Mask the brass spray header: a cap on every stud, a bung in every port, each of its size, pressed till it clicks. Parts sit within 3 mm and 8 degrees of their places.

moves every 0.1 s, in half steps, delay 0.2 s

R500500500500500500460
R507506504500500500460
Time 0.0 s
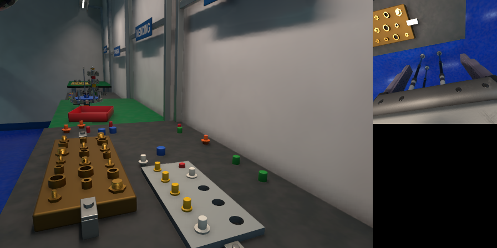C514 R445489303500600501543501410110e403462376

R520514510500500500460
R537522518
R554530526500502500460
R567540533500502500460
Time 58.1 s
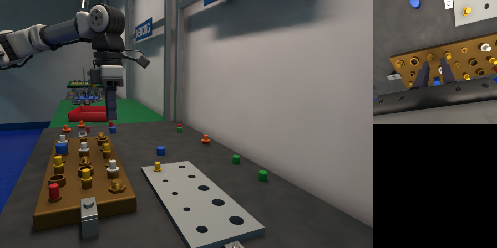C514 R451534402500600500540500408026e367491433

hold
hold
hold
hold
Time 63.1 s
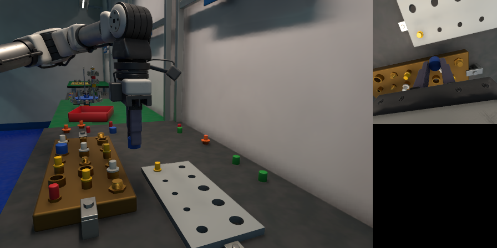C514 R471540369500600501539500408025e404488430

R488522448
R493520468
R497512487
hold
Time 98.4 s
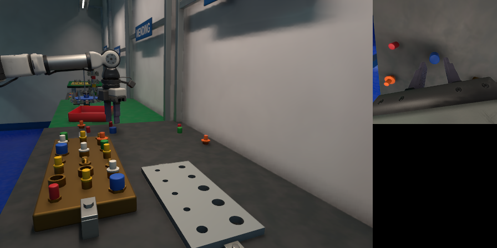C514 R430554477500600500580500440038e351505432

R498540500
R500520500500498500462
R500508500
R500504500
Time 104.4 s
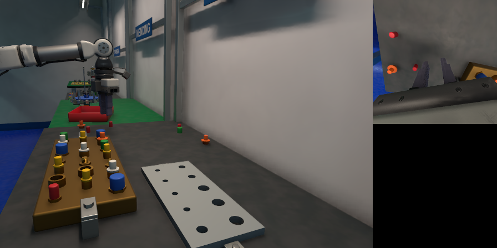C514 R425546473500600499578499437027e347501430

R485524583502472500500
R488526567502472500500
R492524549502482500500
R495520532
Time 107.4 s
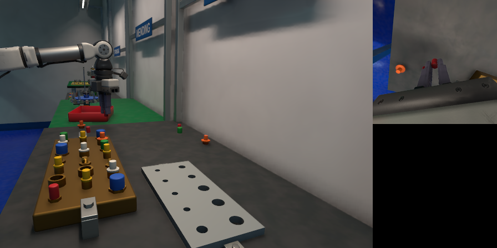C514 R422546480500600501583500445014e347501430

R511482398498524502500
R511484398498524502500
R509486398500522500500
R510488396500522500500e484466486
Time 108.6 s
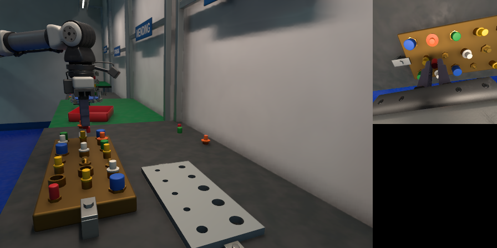C514 R429542414500600501545501410014e340493426

R501514486
R499504496500502500500
hold
hold
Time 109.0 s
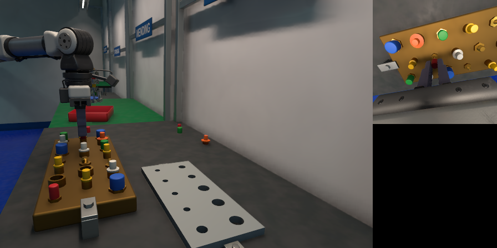C514 R430547406500600500540500408014e342495427

R502508500
R502518500
R500522500
R500524500
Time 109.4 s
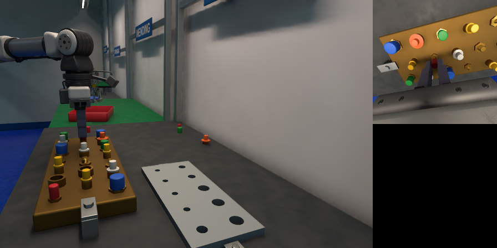C514 R430548406500600500539500408014e342496427

R500524500
R500524500
R500520500
R500524500
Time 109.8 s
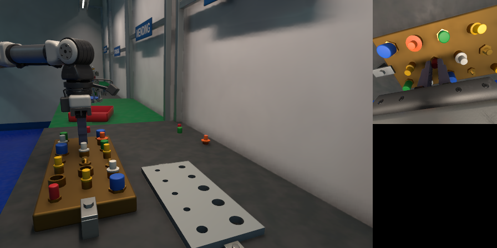C514 R430553406500600500539500408014e342498427

R500526500
hold
hold
R500514500500500502513
R500502500
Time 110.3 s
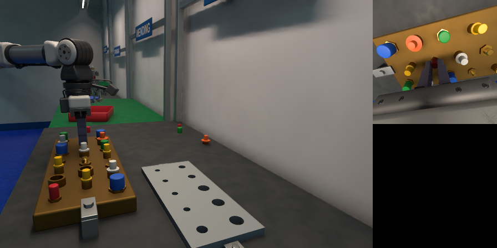C514 R430553406501600501539500408014e342499427

R500500500
hold
hold
hold
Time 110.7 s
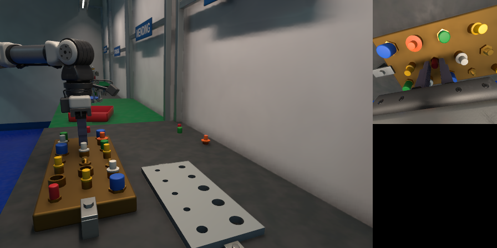C514 R430553406500600500539500408026e342498427

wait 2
R500480500
R500460500
R500442500
R500434500
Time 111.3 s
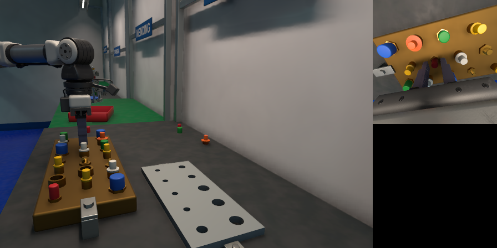C514 R430551406500600500539500408027e342498427

R500442500
R500458500
R500478500
hold
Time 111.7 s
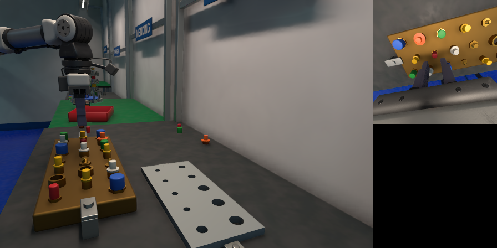C514 R430538406500600500539500408027e343492426

R500500500
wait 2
B500502500
B500507500
B500513500
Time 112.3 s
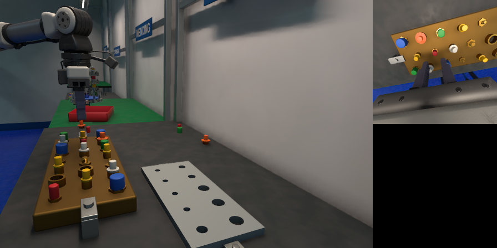C514 R430535406500600500539500408027e343490426

B501519501
B501523501
B501527500
B501531500
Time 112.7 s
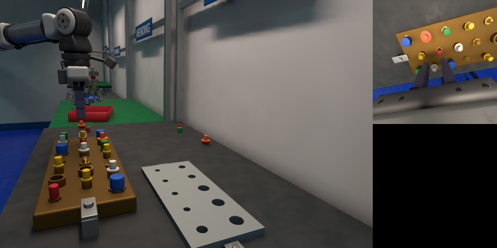C514 R428535411500600500539500408027e341490431

B501535501
B502538501
B502540501
B502541501
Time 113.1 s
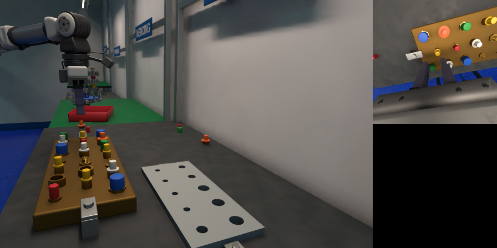C514 R422535423500600500539500408027e335490443

B502541501
B502542501
B501542501
B501540501
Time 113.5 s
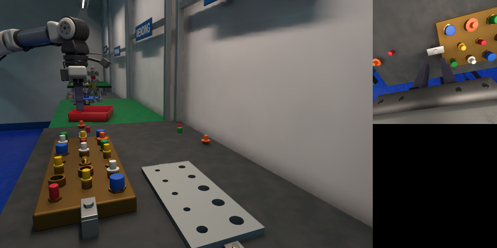C514 R416535438500600500540500408027e328490460

B502538501
B502536500
B502533500
B501529501
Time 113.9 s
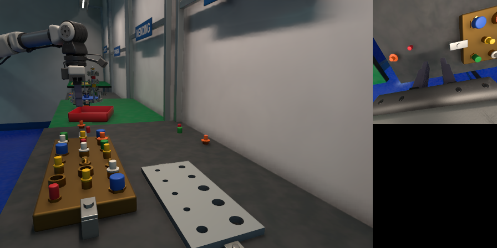C514 R408535457500600500540500408027e320490476

B501525501
B501520500
B501515500
B500510500
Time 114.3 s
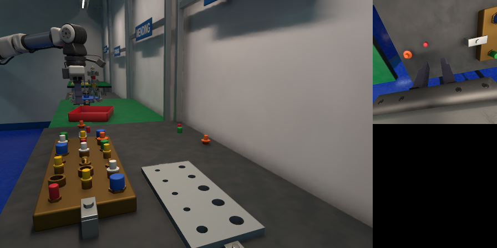C514 R402535469500600500540500408027e315490488

hold
hold
hold
hold
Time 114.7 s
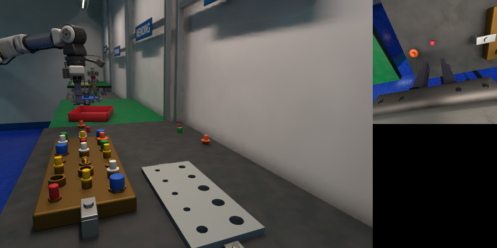C514 R400535473500600500540500408027e313490492

hold
R505512503
R511526506
R516540512
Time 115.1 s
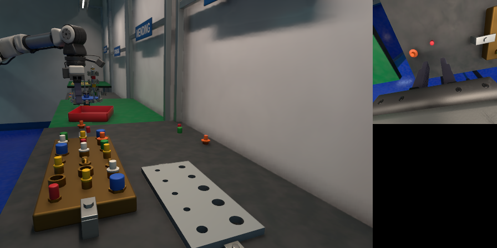C514 R400535473500600500540500408027e313490492

R519552514
R518558512500502500500
R514556509
R509544506
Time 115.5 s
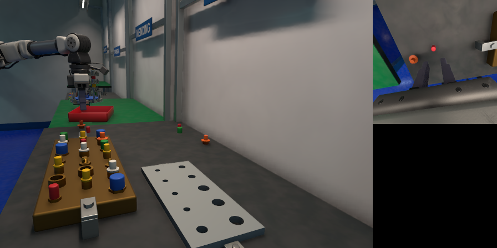C514 R404544475500600500540500408027e316494494

R503532503
R502516500
hold
hold
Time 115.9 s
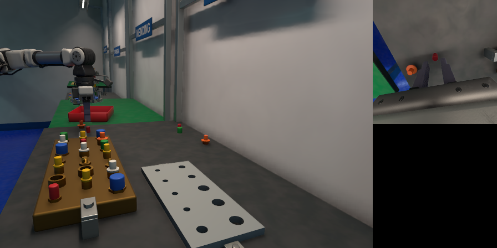C514 R406554476500600500539500408027e317499496

R500524500
R500544500
R500538500
R500520500500500500473
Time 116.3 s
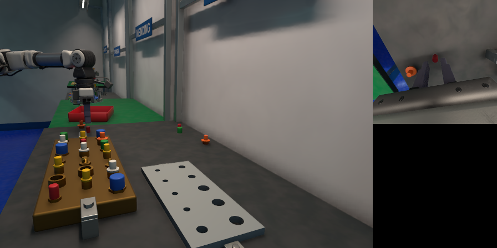C514 R406556477500600500539500408027e317500496

R500508500
R500504500
hold
hold
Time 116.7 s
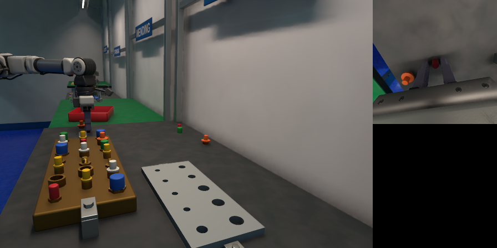C514 R406562477500600500539500408027e318503496

hold
hold
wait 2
R500480500
R501460494
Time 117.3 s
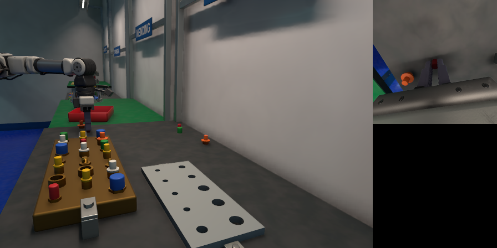C514 R406562477500600500539500408013e317503496

R504454470
R512454445
R519456422
R523460409
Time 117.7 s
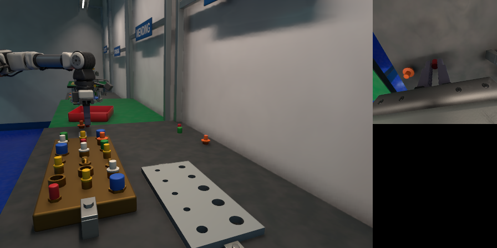C514 R406555474500600500539500408013e319500496

R536468407
R548472410
R550476408
R545480405e610458495
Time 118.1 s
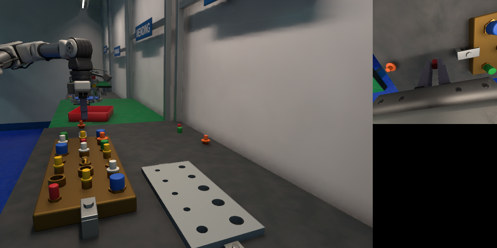C514 R411547458500600501539501408013e333492499

R537484402e607458486
R532488398e607460478
R522490396498500500500e611486477
R514492397e614504473
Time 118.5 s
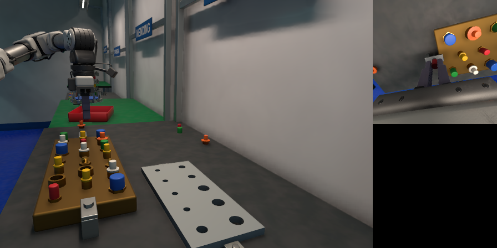C514 R422542435500600501539501408013e358482498

R504496395e610498464
R498498393e613508457
R496502395e610506446
R499508398e602494436
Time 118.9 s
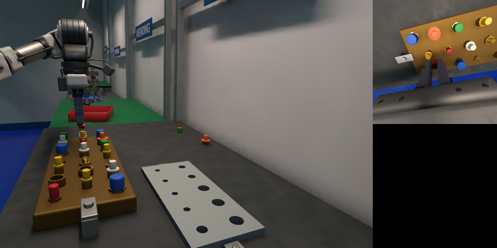C514 R425540415500600501540501408013e382479492

R505514409e595512436
R512516425e581526444
R512520445
R507516465
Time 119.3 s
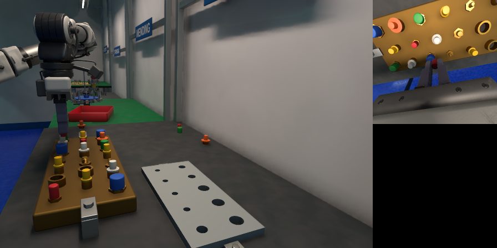C514 R425541390500600501539501408013e406480478

R504510482
hold
hold
hold
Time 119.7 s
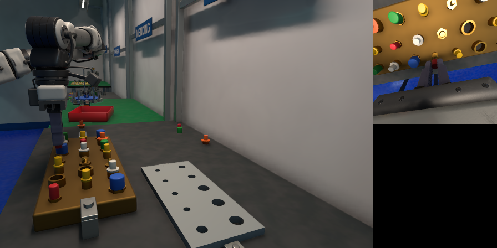C514 R427545381501600501539500408013e414483471

R502514502500500502500
R502528502
R502530500
R500526500
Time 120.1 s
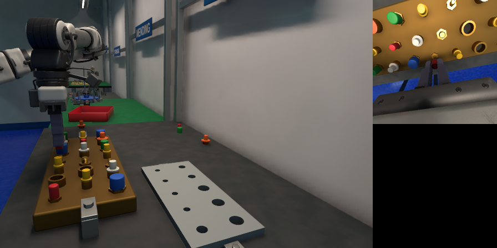C514 R427546382500600500540500408013e414483471

R500524500
R500524500
R500520500
R500526500
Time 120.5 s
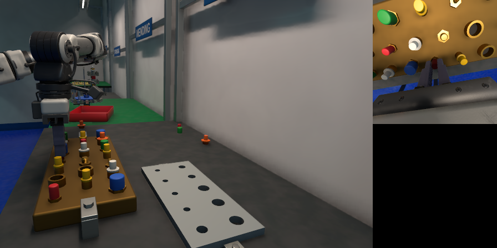C514 R427552382500600500539500408013e415486471

hold
hold
R500512502500500500514
R500502502
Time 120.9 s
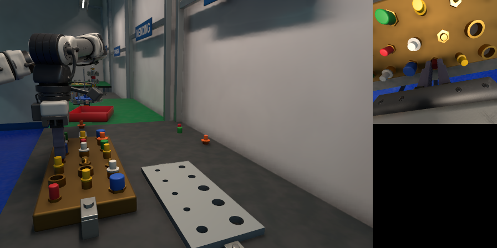C514 R427553382500600500539500408013e416486471

R500500502
R500498500
hold
hold
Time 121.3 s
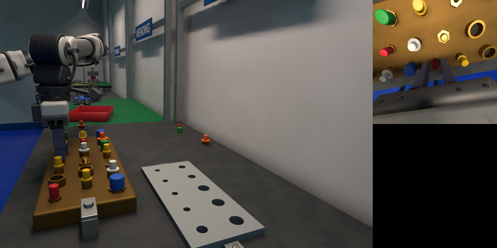C514 R427553382500600500539500408027e415486471

hold
hold
R500480500
R499462506
R492458529
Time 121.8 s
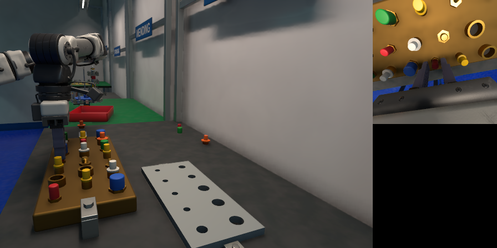C514 R427553382500600500539500408027e415486471

R484464556
R485472579
R491480592
R500488598
